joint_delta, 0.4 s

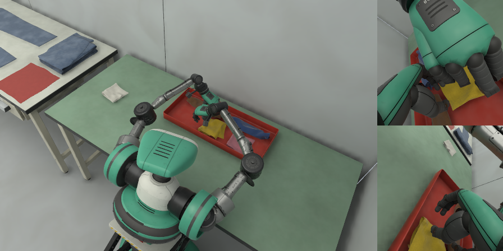R joints 123 17 -89 77 112 -60 -35, 593 102 101, 19 2 -98, -1 100 1, 30, tips 15 24 124, 24 69 125, 6 69 125, -10 40 66, -22 39 59. L joints 113 24 -73 51 112 -85 -63, 684 100 97, 8 -1 -100, 1 100 -1, 28, tips 15 -25 124, 23 -68 125, 6 -68 125, -10 -40 66, -21 -39 59. Torso joints 92. Base. Camera -324 -413 1274, 55 36 -76, 57 -82 3

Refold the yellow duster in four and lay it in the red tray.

R475479475465500530469500t500500500i500500500m500500500r500500499l500500500 L484488475460510522455501t500500500i500499500m500500500r500500500l501500499 T499 B500500500
